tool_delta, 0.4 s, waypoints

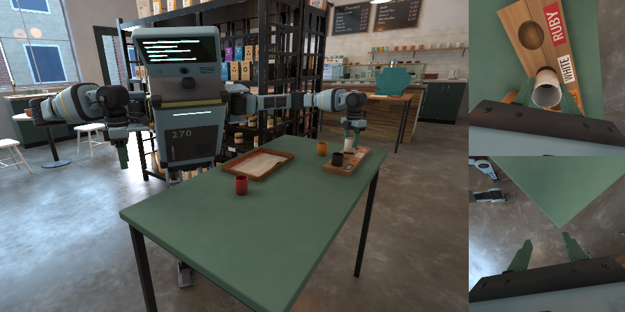R -369 284 752, -1 100 -1, 34 -1 -94, 60. L 547 366 1131, 0 100 1, 32 0 -95, 46. Base. Camera 437, -1 34 94, 100 3 0

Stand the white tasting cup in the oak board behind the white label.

R500500500 L501499522500500500490 B500500500
